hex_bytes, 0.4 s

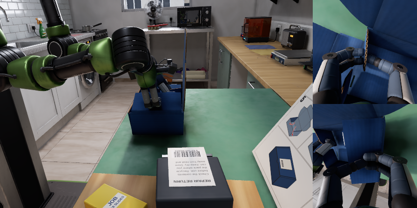R -13 256 630, 19 92 34, -3 35 -93, 0, tips 0 -4 124, 12 6 127, -12 7 126. L 46 314 814, 56 82 8, 15 0 -99, 0, tips 0 7 128, 12 -7 130, -12 -7 130. Base. Camera 351, -2 38 92, 100 5 0

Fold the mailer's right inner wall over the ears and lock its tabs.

81A85683D57880D7FCD4380075482880087E8198008AF834800800800800800800FFF800800800800800800800800800800800800
